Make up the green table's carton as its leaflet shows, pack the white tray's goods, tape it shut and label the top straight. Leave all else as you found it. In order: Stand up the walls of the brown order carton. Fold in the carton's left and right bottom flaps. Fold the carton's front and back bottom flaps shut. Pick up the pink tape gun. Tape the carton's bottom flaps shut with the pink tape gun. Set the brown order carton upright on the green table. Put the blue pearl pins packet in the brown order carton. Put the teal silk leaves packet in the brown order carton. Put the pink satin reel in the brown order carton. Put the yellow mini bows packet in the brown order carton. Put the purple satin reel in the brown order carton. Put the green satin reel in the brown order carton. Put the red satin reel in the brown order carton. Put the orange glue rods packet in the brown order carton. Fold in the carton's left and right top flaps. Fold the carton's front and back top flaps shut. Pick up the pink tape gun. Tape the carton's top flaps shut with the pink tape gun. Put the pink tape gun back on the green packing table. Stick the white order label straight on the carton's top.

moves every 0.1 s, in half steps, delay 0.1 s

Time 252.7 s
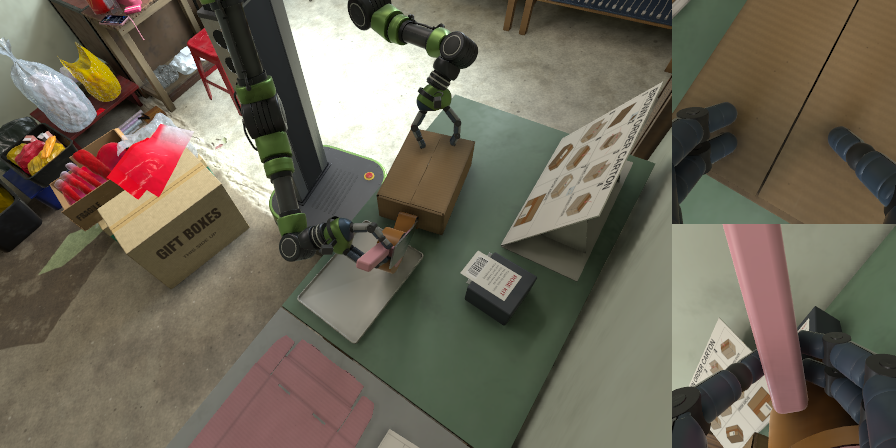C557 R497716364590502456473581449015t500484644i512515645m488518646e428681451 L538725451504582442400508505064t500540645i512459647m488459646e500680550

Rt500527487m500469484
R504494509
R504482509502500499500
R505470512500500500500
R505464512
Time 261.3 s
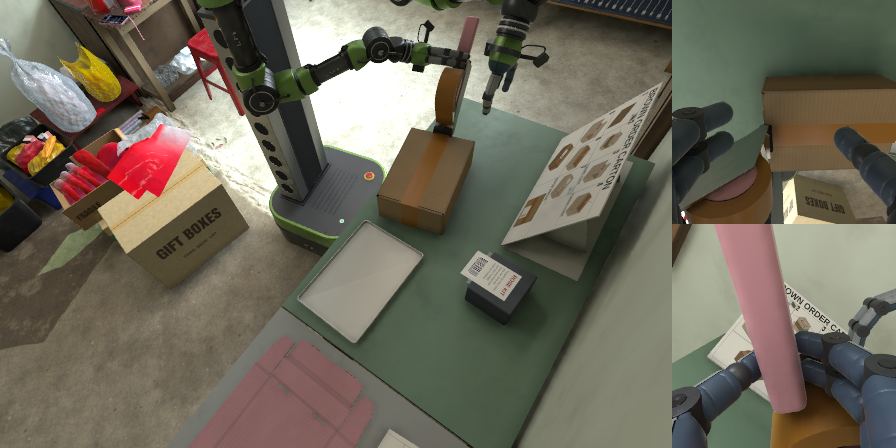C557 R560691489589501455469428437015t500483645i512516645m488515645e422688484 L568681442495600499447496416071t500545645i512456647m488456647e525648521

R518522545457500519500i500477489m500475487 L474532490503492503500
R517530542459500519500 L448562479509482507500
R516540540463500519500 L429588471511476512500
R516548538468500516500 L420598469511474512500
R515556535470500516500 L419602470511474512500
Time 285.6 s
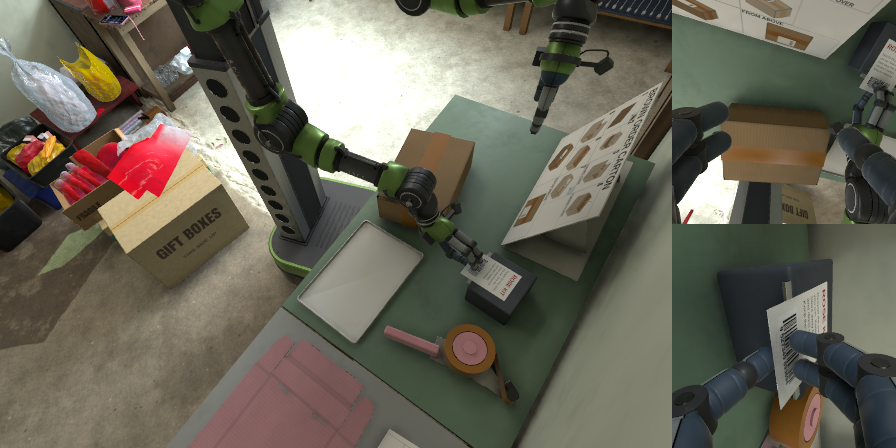C557 R547736363565549442536413467006t500488645i512511647m488512646e443670427 L581665410496600498458496409076t500548646i512453647m488455647e529632484

Rt500505500i500495500m500495500
Rt500505500i500497500m500495500
Rt500501500i500499500m500499500
Rt500503498i500496498m500498499
Rt500506496i500493497m500495497
Ri500494497
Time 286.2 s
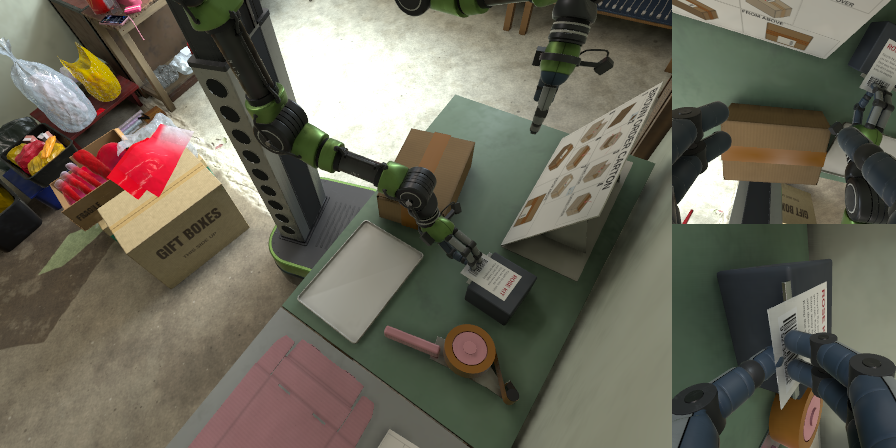C557 R547736363565549441536413467000t500491646i512508647m488509647e443670427 L581665410496600498458496409076t500548646i512453647m488455647e529632484

Rt500507498i500494498
R498498501t500506498
Ri500494498
Ri500493497
hold
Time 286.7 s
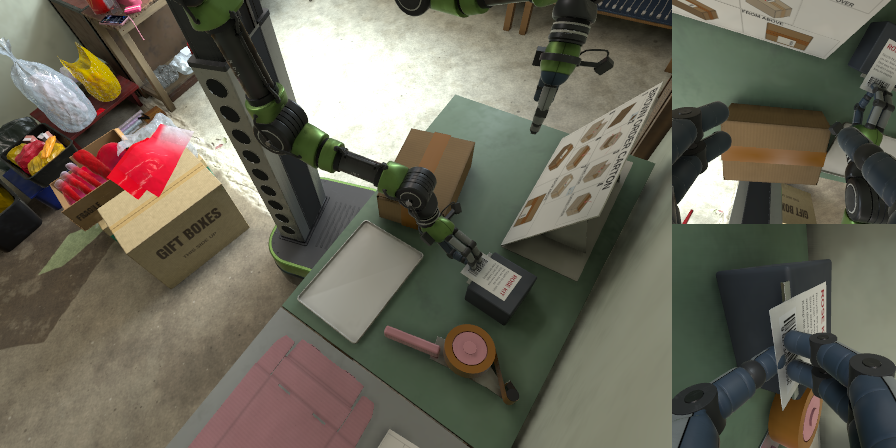C557 R547736363565549442536413467000t500492645i512508647m488508646e443670427 L581665410496600498458496409076t500548646i512453647m488455647e529632484

hold
R497480503
R494460507
R486438513
R480424519
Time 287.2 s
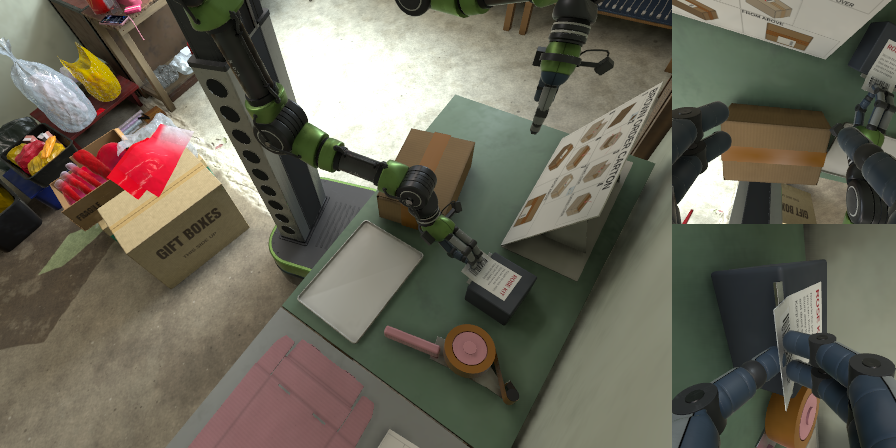C557 R547732363565549442536413467000t500493645i512507646m488508646e441670428 L582665410496600498458496409076t500548646i512453647m488455647e529632484

R477414522
R477418522498500499500
R482442518
hold
hold
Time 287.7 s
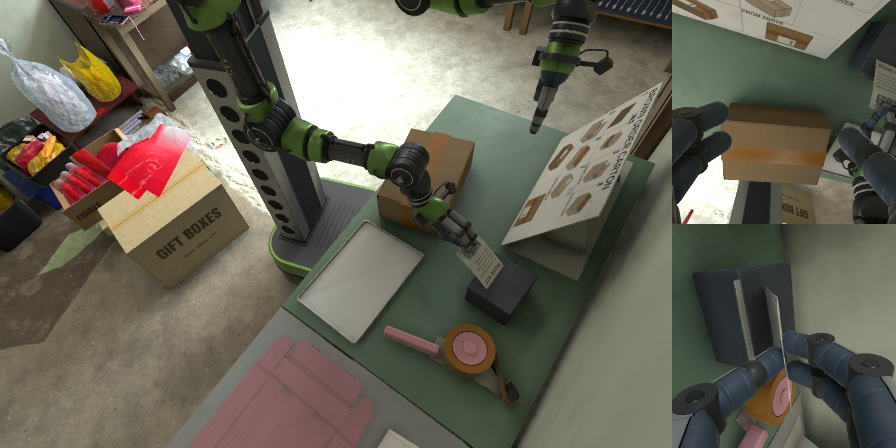C557 R543718367565549441536413467000t500494645i512507646m488508646e435671431 L581665410496600498458496409076t500548646i512453647m488455647e529632484

R498494501
hold
hold
R490486526501480496500 L489510509496522484500t500492500i500508500m500508500
R484476549504458495500 L480522517495546467500t500488500i500511500m500512500
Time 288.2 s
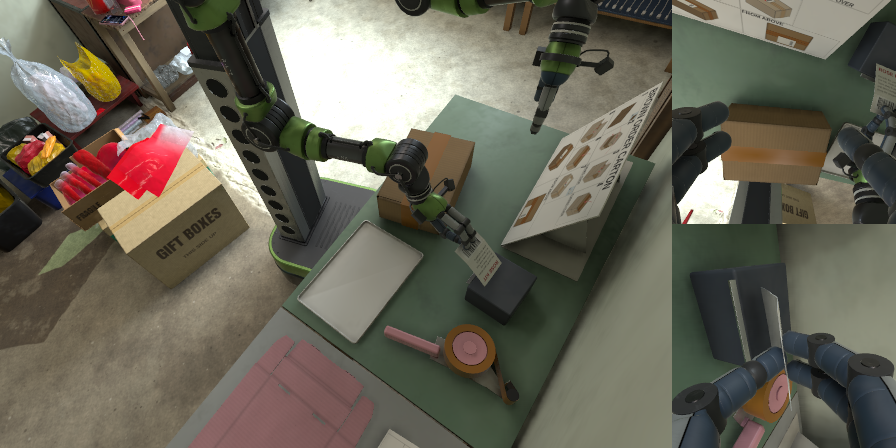C557 R543717367565549442536413468000t500494645i512507646m488508646e434671432 L581665410496600498458496409076t500547646i512454647m488455647e529633484

R474468569506442493500 L470532525492564454500t500488500i500511500m500512500
R472462577507438491500 L467534528492570450500t500488500i500512500m500512500
R471462579507436491500 L465536529492572450500t500488500i500512500m500512500
R473462580507436491500 L466536530494572450500t500495500i500504500m500501500
R473464580507434490500 L468538532494572450500t500490497i500508498m500508498
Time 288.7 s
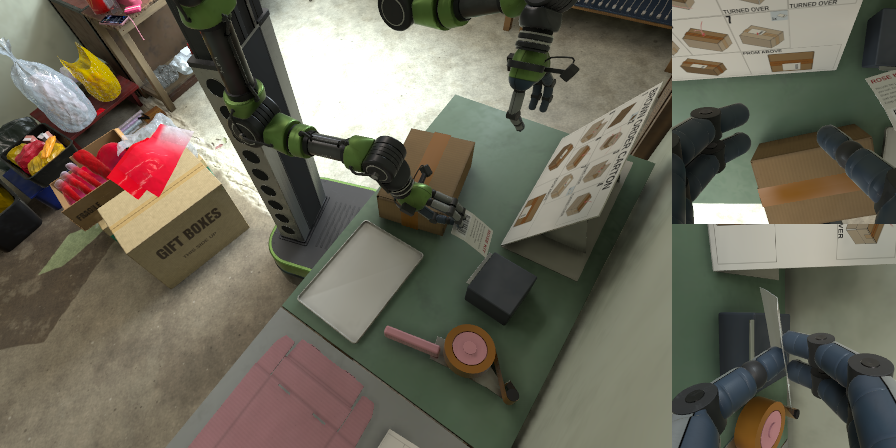C557 R538711381584547474543412480000t500494645i512507646m488508646e424671437 L577671414525596487424511437040t500529646i512471647m488473647e517647491

R473466580505434489500 L465538534495572451500t500496500i500505500m500504500
R471470579506436487500 L462538537495572451500t500490497i500509498m500509498
R467472578504436487500 L460538538495572451500t500480493i500517495m500517495
R466478575504436485500 L457538542496572449500t500496499i500504499m500504499
R464482573504436485500 L457538542498572449500t500508503i500496502m500495502
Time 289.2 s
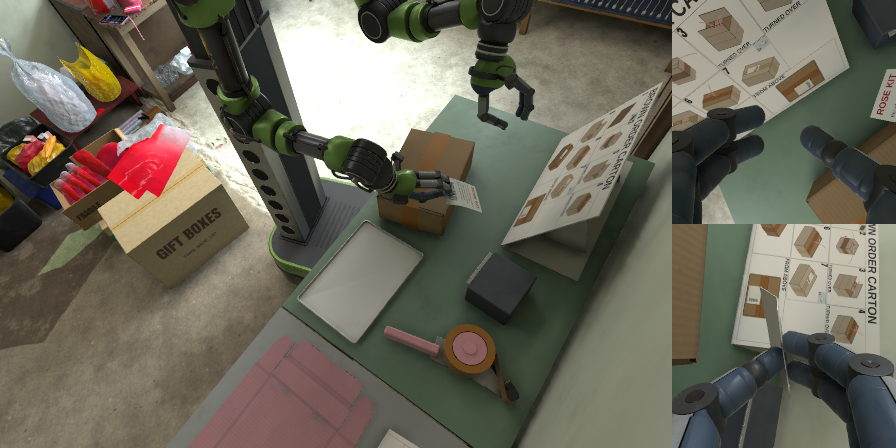C557 R533704398590540516541409496000t500494645i512507646m488508646e421670441 L570679421545582464411540480010t500512641i512485644m488485644e504660503

R463488571504436485500 L458536544500574450500
R461494570503436484500 L458536544500574450500
R458500567503436484500 L458536544502574451500
R456504566503436482500 L458536544502572449500i500499500
R454510566503436484500 L458534544504572449500
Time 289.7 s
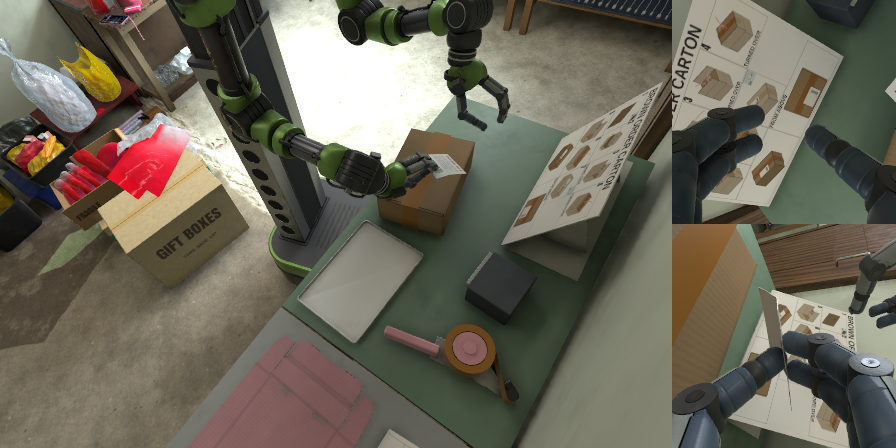C557 R525703414578530556529405510000t500494645i512507646m488508646e422670441 L562687429546565439431569522029t500524645i512478647m488477647e490668518

R455516564503436484500 L459534542506572450500
R456522560503436484500 L459534542508572450500
R457526554502440486500 L459534542510574451500
R468520539501456490500 L459532540510574451500
L459532540511574449500
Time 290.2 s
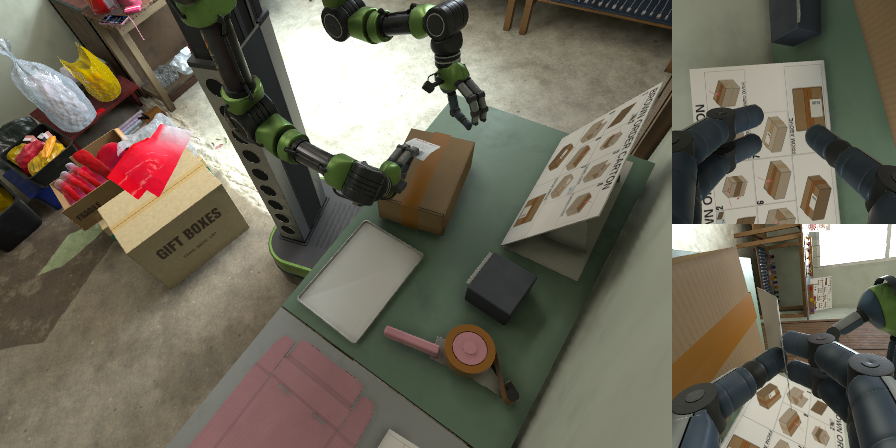C557 R516706427549521585512402518000t500494645i512507646m488508646e425671438 L554693437530554421478584549030t500524645i512477647m488477647e479671530

L459530540512572449500
L457528542512572449500
L457528540514572450500
L459528540514572450500
L462526539514572450500
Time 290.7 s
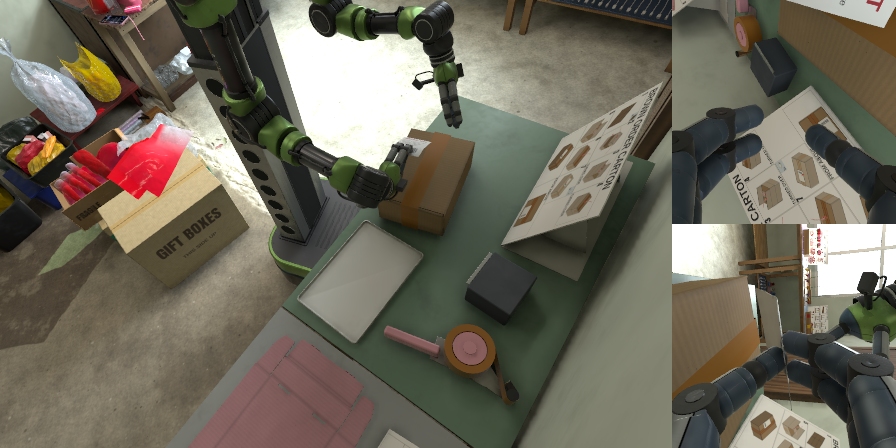C557 R514707429543521588510402518000t500494645i512507646m488508646e425671438 L545700445506554416536577552030t500524645i512477647m488477647e470671538

L462526539514570450500
L462524539515570448500
L462522537515570448500
L462522537513570448500
L461522535513570448500
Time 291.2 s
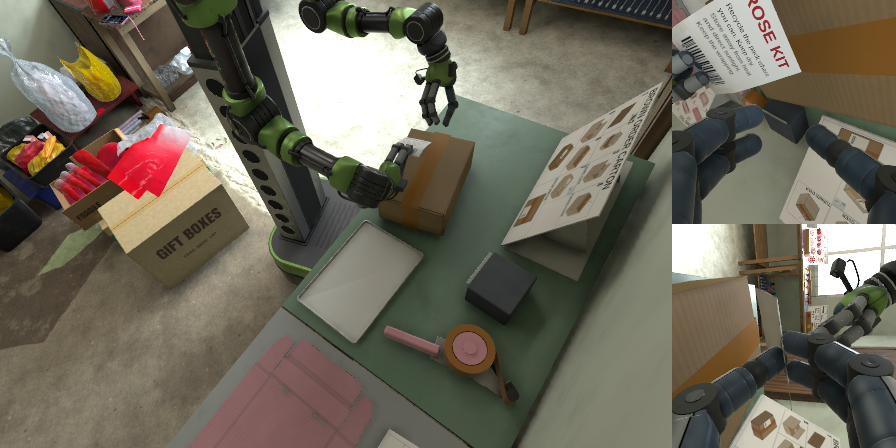C557 R514707429543521588510402518000t500494645i512507646m488508646e425671438 L537705453486564424581551528030t500524645i512477647m488477647e463670543

L461520535514568446500
L464518531513564448500
L474512524509546461500
hold
hold
